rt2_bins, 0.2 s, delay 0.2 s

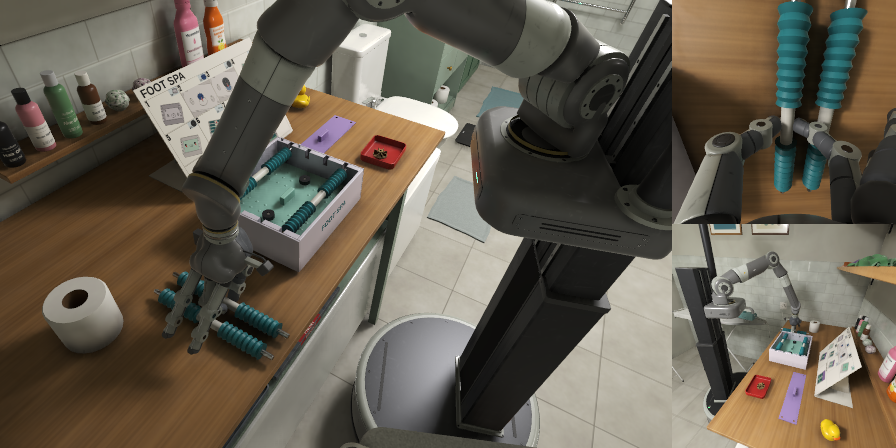R 586 223 27, 2 7 -100, 31 95 8, 12, tips 0 -15 175, 30 126 155, 0 21 177, -30 126 155. Base. Camera 317 683 731, 10 -71 -69, -98 -19 6

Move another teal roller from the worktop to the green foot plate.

0 127 119 163 128 128 116 255 128 128 128 128 128 128 128 128 128 128 128 128 128 128 128
